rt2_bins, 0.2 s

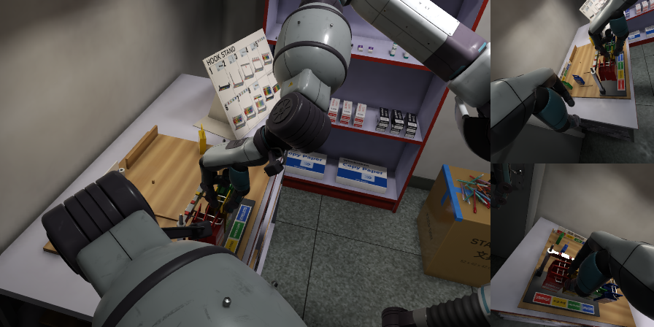R 644 98 210, 7 5 -100, 98 -18 6, 6, tips 20 35 153, 25 67 155, 9 56 79. L 711 332 253, 0 0 -100, -57 82 0, 11, tips 21 -36 153, 23 -81 155, 9 -54 93. Base. Camera 482 660 756, 16 -78 -60, -96 -26 8

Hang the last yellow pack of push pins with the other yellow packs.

0 128 128 136 128 128 128 241 128 127 128 128 129 128 128 128 128 128 128 128 128 128 128 230 128 128 128 128 128 128 128 128 128 128 128 128
